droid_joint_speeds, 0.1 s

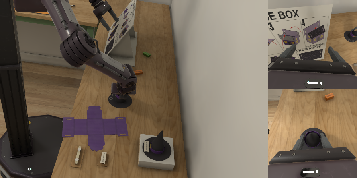R joints 27 67 -70 88 -32 19 -157, 393 -260 52, 16 64 -75, 97 -25 0, 53. L joints 58 73 -99 126 -10 -27 -107, 440 143 205, 56 -43 -71, -60 -80 0, 110. Torso joints 881. Base. Camera 2 -1275 965, 32 71 -63, 94 -30 13

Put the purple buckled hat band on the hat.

[0.00, -0.12, -0.03, -0.16, 0.02, 0.02, -0.06, 0.54, 0.00, -0.01, 0.00, -0.01, -0.01, 0.00, 0.01, 0.00, 0.000, 0.000, 0.000, 0.00]
